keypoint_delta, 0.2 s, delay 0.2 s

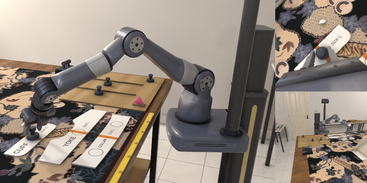R -369 571 1098, -37 85 38, 70 -1 71, 44. Base. Camera 614, 1 35 94, 100 -4 0

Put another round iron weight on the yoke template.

R508466524502502493500503494 B500500500
